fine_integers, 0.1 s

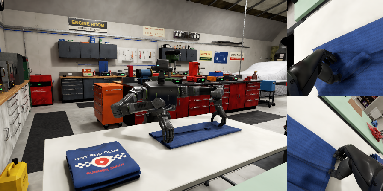R 562 -157 842, -14 -3 -99, 97 19 -15, 44, tips 15 17 124, 21 76 125, 4 76 125, -12 77 121, -27 79 109. L 401 330 850, -35 -19 -92, -81 -43 40, 44, tips 15 -17 124, 21 -76 125, 4 -77 125, -13 -77 121, -28 -78 110. Base. Camera 1537 -597 1287, -95 28 -16, 28 96 1
56162,-15705,84171,-19373,-23490,1790,4402,1499,1714,12419,2103,7618,12547,410,7616,12523,-1248,7662,12143,-2723,7884,10919,40074,32975,84991,23786,-14240,-2965,4429,1513,-1701,12425,2111,-7594,12516,424,-7665,12533,-1252,-7690,12145,-2751,-7816,10969,0,0,0

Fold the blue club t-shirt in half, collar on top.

56200,-15822,85144,-19398,-23532,1555,4462,1477,1678,12484,2106,7611,12550,440,7649,12542,-1205,7642,12133,-2715,7891,10915,41700,30926,84981,23538,-13806,-3236,4472,1503,-1682,12370,2114,-7581,12516,431,-7634,12475,-1291,-7721,12135,-2745,-7835,10967,-5,-1,-2
